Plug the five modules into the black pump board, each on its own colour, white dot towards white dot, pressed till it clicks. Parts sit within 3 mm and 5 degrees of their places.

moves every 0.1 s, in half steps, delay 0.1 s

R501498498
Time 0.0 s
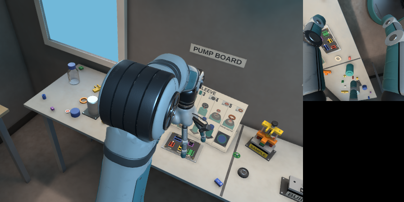C541 R534669400500600500402500521158t500410647i585472647m553573647r447573647l415472647e498557318

R508498498500504500500t500504500i496501500m498497500r502497500l504501500
R519500495500508500500t500507500i493502500m496494500r504494500l507502500
R529502493500516500500t500510500i491503500m494492500r506492500l509503500
R535504495500526500500t500510500i491503500m494492500r506492500l509503500
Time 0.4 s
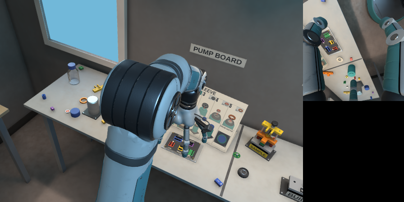C541 R538670400500600500404500528150t500417647i578474647m549567647r451567647l422474647e499558319

R540508495500532500500t500509500i490503500m494492500r506492500l510503500
R542514494500534500500t500506500i490504500m494491500r506491500l510504500
R542518494500536500500t500505500i490504500m494491500r506491500l510504500
R542520494501538498500t500505500i490504500m494491500r506491500l510504500
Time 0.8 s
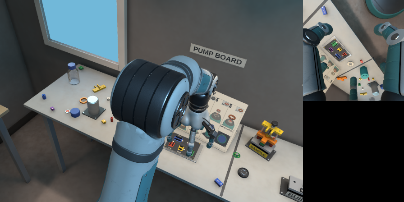C541 R547673399500600499414500552126t500427647i567479647m541556647r459556647l433479647e503559323

R540520495501538498500t500506500i490503500m493491500r507491500l510503500
R538522494500536500500t500507500i489503500m493491500r507491500l511503500
R538524494500536500500t500508500i489503500m493491500r507491500l511503500
R537528496500536500500t500509500i489503500m493491500r507491500l511503500
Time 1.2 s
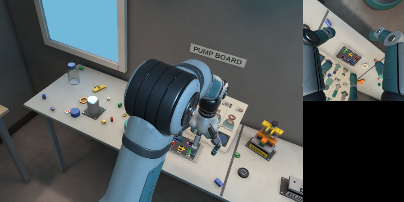C541 R555678398500600499433500574103t500435647i554482647m533546647r467546647l446482647e508562326

R535528495501536498500t500509500i489504500m493491500r507491500l511504500
R533528494501538498500t500509500i489504500m493491500r507491500l511504500
R533530494500538500500t500509500i489504500m493490500r507490500l511504500
R532532495500536500500t500510500i489504500m493490500r507490500l511504500
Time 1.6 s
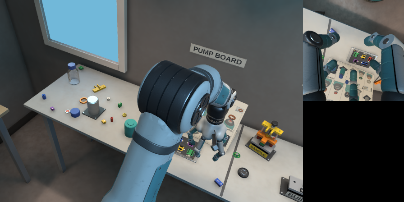C541 R563685398500600500457500590078t500446647i542487647m525535647r475535647l458487647e513565330

R532532495501536498500t500510500i488504500m493490500r507490500l512504500
R531530497501536498500t500511500i494502500m497495500r503495500l506502500
R530532496500536500500t500511499i495501499m497496499r503496499l505501499
R529534493500538500500t500511499
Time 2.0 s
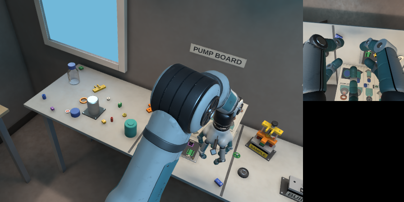C541 R570693397500600499483500599056t500460647i532490647m520527647r480527647l468490647e519569334

R530534496501538498500t500506500
R530534496501536498500t500505500
R528534495500536500500t500502499i496501499m498497499r502497499l504501499
R528534495500536500500t500508497i488504496m493490496r508490496l512504496
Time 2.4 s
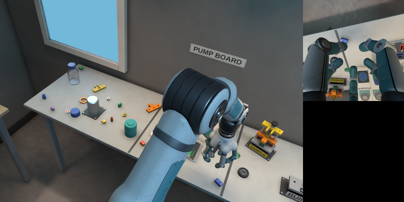C541 R577701397500600499512501599048t500467646i530490646m518525646r482525646l470490646e525574337

R527534497500536500500t500501500i499501500m499499500r501499500l501501500
R527534497501538498500t500506499i494502498m496495498r504495498l506502498
R526534494501538498500t500497502i506498502m504505502r496505502l494498502
R526534494500536500500t500498501
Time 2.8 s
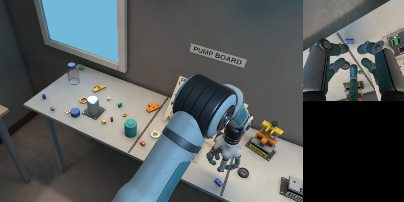C541 R583709396500600499540500592037t500472645i524492645m515521645r485521645l476492645e530579340

R527536497500536500500r496505502
R525538496501538498500
R523536497501536498500
R518532496502532501500
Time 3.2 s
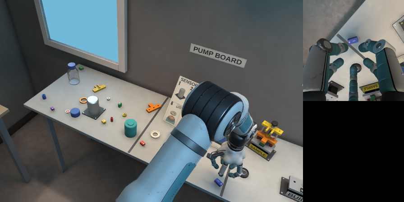C541 R589717396500600499564500577047t500469646i529490646m518525646r482525646l471490646e536585343

R515528497502524501500
R511526497501518498500
R504518498
R499506497500504500500
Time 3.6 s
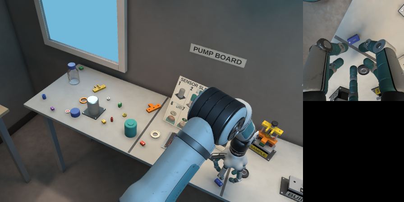C541 R592723396500600500574500567047t500469646i529490646m518525646r482525647l471490646e539590344

hold
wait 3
R498496499
hold
hold
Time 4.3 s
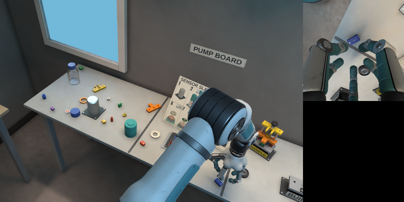C541 R592723396500600500575500566047t500469646i529490646m518525646r482525647l471490646e539590344

R497498498
R492508498500504500500
R488522498500510500500
R484540496500514500500
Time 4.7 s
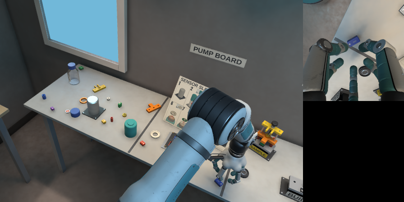C541 R590726395500600500577500563047t500469646i529490646m518525646r482525647l471490646e539590345

R484552496500514500500
R492546498
R497536498
R498524499
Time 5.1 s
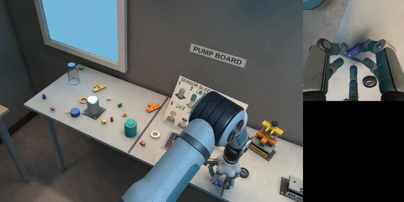C541 R588736395499600500581501559047t500469646i529490646m518525646r482525647l471490646e541596348

R498516499
R498508499
hold
hold
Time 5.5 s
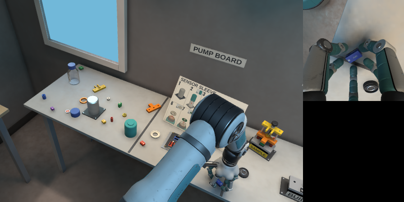C541 R588738395500600500581500559047t500469646i529490646m518525646r482525647l471490646e542598349

hold
R501500498t500503500i498501500m498498500r502497500l502501500
R500502500t500505500i496501500m498497500r503496500l504501500
R500502500m497497500
Rt500505500i496501500m497497500r503496500l504501500
Rt500505500i496501500m498497500r503496500l504501500
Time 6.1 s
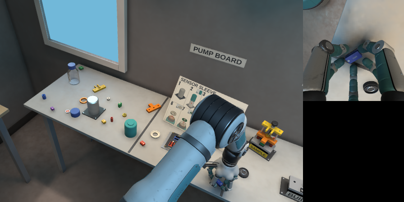C541 R588739395499600500581501559039t500473646i526491646m516522646r484522647l474491646e542598349

Rt500505500i496502500m498496500r503496500l504502500
Rt500505500i496502500m498496500r503496500l504502500
Rt500505500i501500500m497496500r503496500l499500500
Rt500505500i501499500m497496500r503496500l499499500
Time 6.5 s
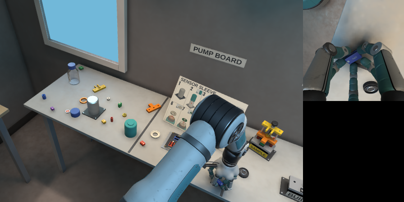C541 R588739395500600500581500559028t500479646i524493647m514518646r487518647l476493647e542598349

Rt500505500m497496500r503496500
Rt500505500m497496500r503495500
Rt500500499m497496500r500499500
Rt500502499i498501499m499499499r502497498l502501499
